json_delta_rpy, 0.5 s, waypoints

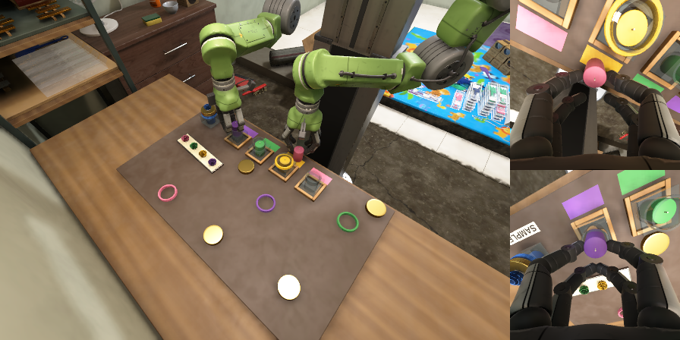R 351 -157 89, 0 0 -100, 37 93 0, 25, tips 18 -20 147, 18 22 146, -18 7 146, -18 -4 146. L 254 49 59, 0 0 -100, 45 -89 -1, 28, tips 19 21 147, 18 -23 147, -18 -20 147, -18 22 147. Base. Camera 697 276 606, -42 -40 -81, -66 75 -3

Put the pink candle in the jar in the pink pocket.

{"right": {"position": {"x": 0.0, "y": 0.0, "z": -0.1}, "grip": 0.09, "thumb": {"thumb_x": 0.0, "thumb_y": 11.8, "thumb_z": -4.0}, "index": {"index_x": 0.0, "index_y": -17.5, "index_z": -6.3}, "middle": {"middle_x": 0.0, "middle_y": -16.8, "middle_z": -7.9}, "ring": {"ring_x": 0.0, "ring_y": 16.3, "ring_z": -8.0}}, "left": {"position": {"x": 0.0, "y": 0.0, "z": -0.1}, "grip": 0.23, "thumb": {"thumb_x": 0.0, "thumb_y": -0.1, "thumb_z": 0.2}, "index": {"index_x": 0.0, "index_y": 0.0, "index_z": -1.0}, "middle": {"middle_x": 0.0, "middle_y": 11.2, "middle_z": 0.1}, "ring": {"ring_x": 0.0, "ring_y": -9.4, "ring_z": 0.0}}, "base": {"forward": 0.8, "left": -0.1, "turn_left": 0.0}}
